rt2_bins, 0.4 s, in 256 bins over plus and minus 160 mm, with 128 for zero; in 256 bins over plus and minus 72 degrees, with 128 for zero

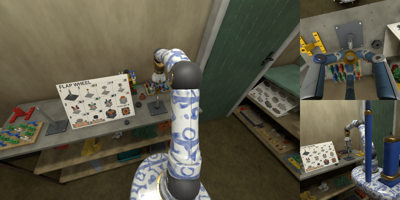R 577 -103 165, 1 0 -100, 67 74 1, 30, tips 0 -22 145, 21 12 145, -19 12 145. Base. Camera 18 127 688, 67 -21 -72, -30 -96 0

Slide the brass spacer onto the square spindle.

0 117 130 114 128 129 128 227 128 127 128 129 129 129 128 129 129 128 128 128
